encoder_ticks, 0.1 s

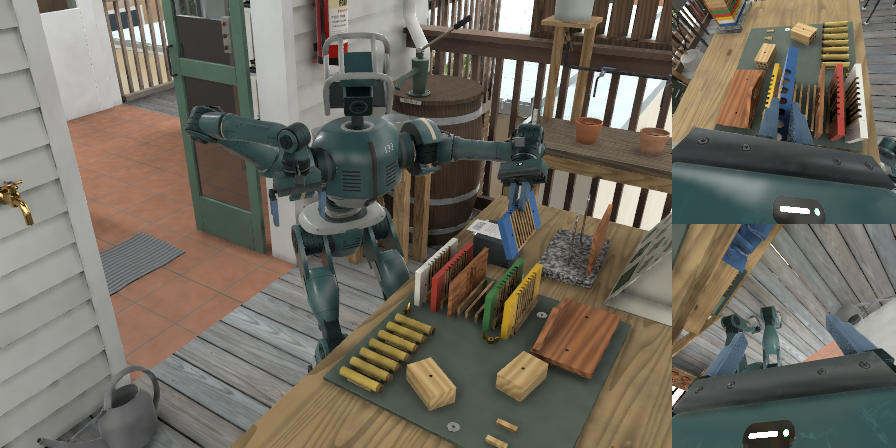R joints -10 128 32 112 -48 91 -143, 351 -300 221, 0 0 -100, 0 -100 0, 110. L joints 88 54 -58 98 -89 66 -22, 570 191 246, 60 -54 -59, -79 -51 -34, 15. Torso joints 260. Base. Camera 1640 -691 920, -82 31 -47, 37 93 -3
1933,3505,2416,3317,1497,3088,416,110,3049,2667,1383,3165,1039,2796,1793,15,260,0,0,2048

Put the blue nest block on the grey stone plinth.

1934,3505,2416,3318,1497,3088,417,110,3032,2758,1406,3234,1023,2772,1727,0,260,0,0,2048
